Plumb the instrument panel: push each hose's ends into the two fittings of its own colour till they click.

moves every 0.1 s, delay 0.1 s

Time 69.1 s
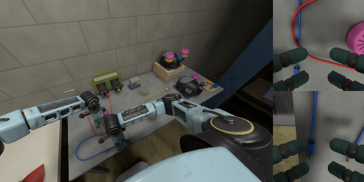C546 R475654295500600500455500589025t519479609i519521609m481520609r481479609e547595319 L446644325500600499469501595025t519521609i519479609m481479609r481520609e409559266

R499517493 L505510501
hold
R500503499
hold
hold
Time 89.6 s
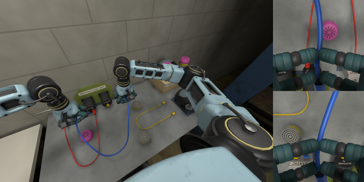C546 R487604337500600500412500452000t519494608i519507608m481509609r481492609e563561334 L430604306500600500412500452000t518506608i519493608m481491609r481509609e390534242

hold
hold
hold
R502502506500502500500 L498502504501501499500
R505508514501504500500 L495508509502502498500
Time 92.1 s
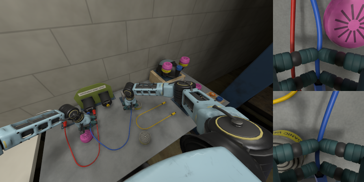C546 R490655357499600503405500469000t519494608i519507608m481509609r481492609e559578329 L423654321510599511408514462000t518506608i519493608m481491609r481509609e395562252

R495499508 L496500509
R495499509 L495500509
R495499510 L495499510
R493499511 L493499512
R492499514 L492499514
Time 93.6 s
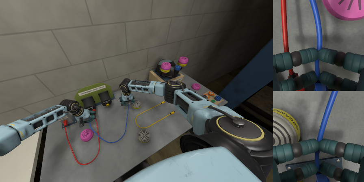C546 R483654369499600503404500471000t519494608i519507608m481508609r481491609e547579333 L416654333510599514408514464000t519506608i519493608m481492609r481508608e399566261

R500501500t500515485i500479476m500477473r500523474 L500500500
Rt500515486i500480477m500478475r500522475
Ri500479477r500523475
Rt500515485i500479476m500477474r500523474
Rm500477473
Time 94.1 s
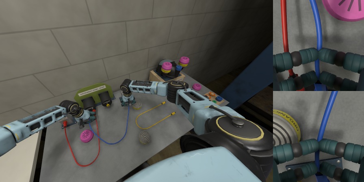C546 R485654366499600503404500471000t519494608i519507608m481508609r481491609e551579331 L418654330510599513408514464000t519506608i519493608m481492609r481508608e398565257

Rt500516484i500478475m500477472r500523473
Lt500483481
Rt500510490i500484483m500483481r500517481 Lt500489488i500518480m500520478r500481479
R499499502t500497497i500499495m500498494r500502494 L499499501t500502497i500502495m500504493r500496494
Rt500487501i500512501m500511500r500490500 Lt500513501i500488501m500490500r500510500
R499498501t500485502i500515502m500513501r500488501 L499498500t500515502i500485502m500487500r500513501
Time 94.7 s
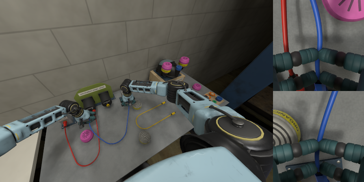C546 R485655365499600503404500470000t519492606i519507606m481509608r481490608e551579330 L418654330510599513408514464000t518508606i519493606m481491609r481509608e398565256

R500497500t500486503i500517504m500514502r500488502 L499498499t500515504i500484503m500487501r500514502
R501497497t500494501i500508502m500508501r500493501 L501497497t500506502m500493501
R502490496t500499500i500502500m500502500r500498500 L502489496498500502500t500501500i500497500m500498500r500503500
R502479495499500500500t500502500 L503479495497500503500i500501500r500499500
R504464487 L506464488495500504500
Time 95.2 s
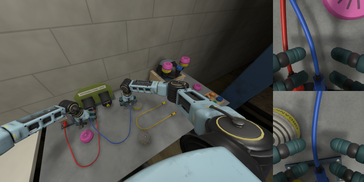C546 R486653364499600502404500470027t519478609i519522609m481522609r481479609e553577330 L419653329509599512408513464028t518522609i519477609m481479609r481523609e398562255

R507453476t500501500m500499500 L510453478495500504500t500499500i500502500
R511452466 L513452467494500505500
R513457460499500499500e527484503 L515458460494500505500
R512470462498500499500 L514470463494499505500e492476489
R509481470 L512481470494499504500e496481494
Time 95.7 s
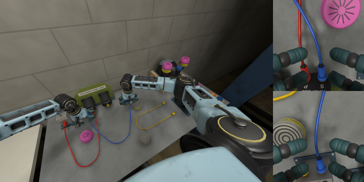C546 R489636354499600502404500470025t519479609i519521609m481521609r481479609e563571331 L423636319503600505407505463025t518521609i519479609m481479609r481521609e393551250

R506490481 L507491482e500490500
hold
L501498496
L501499497
hold
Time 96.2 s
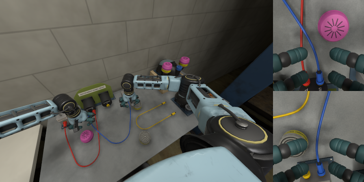C546 R491633348500600500404500470025t519479609i519521609m481521609r481479609e565571331 L425634313500600501407500462025t518521609i519479609m481479609r481521609e392548250

hold
hold
hold
B500498500
B499492500
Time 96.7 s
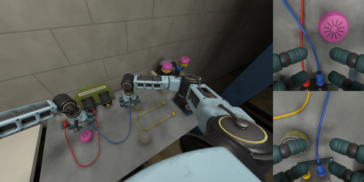C546 R491633348500600500404500470025t519479609i519521609m481521609r481479609e565571331 L425634313500600501407500462025t518521609i519479609m481479609r481521609e393548250

B499484500
B498475500
B498466500
B497459500
B497453500
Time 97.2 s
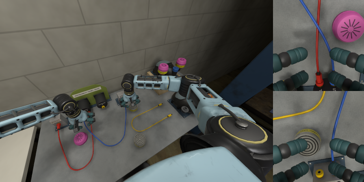C546 R491633349500600500404500470025t519479609i519521609m481521609r481479609e566571332 L425634313500600501407501462025t518521609i519479609m481479609r481521609e393548250

B496447500
B496443500
B496440500
B495437500
B495435500
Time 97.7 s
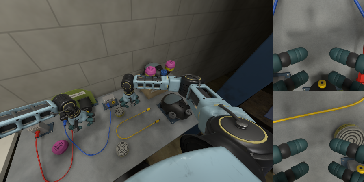C546 R491633348500600500404500470025t519479609i519521609m481521609r481479609e565571331 L425634313500600501407501462025t518521609i519479609m481479609r481521609e393548250

B495436500
B496438500
B496440500
B496443500
B496448500
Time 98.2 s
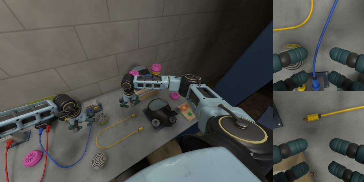C546 R490633348500600500404500470025t519479609i519521609m481521609r481479609e565571331 L425633313500600501407500462025t518521609i519479609m481479609r481521609e392548249

B497454500
B497461500
B498469501
B499477501
B499485500
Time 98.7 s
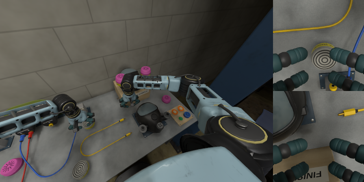C546 R490633348500600500404500470025t519479609i519521609m481521609r481479609e564571331 L424633313500600501407500462025t518521609i519479609m481479609r481521609e391548249

B499493499
hold
hold
hold
hold
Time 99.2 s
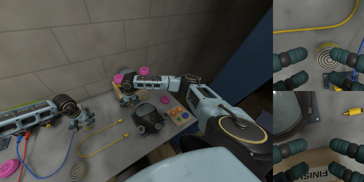C546 R491633349500600500404500470025t519479609i519521609m481521609r481479609e565571331 L425634313500600501407500462025t518521609i519479609m481479609r481521609e393548250

hold
R501495494500501500500 L505495501500501500500
R501490487500504500500 L508492502500504500500
R502486475500513500500 L514490503500514500500
R504485465500524500500 L520492505500526500500
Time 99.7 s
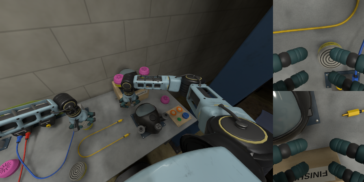C546 R491631345500600500403500475025t519479609i519521609m481521609r481479609e566570331 L427632314500600501406500467025t518521609i519479609m481479609r481521609e393548251

R506488456500536500500 L526499507500538500500
R507493450500543500500 L530507509500546500500
R505500446499548500500 L534516511500550500500
R500506444499550500500 L538523513500552500500
R494513441499551500500 L543531516500553500500
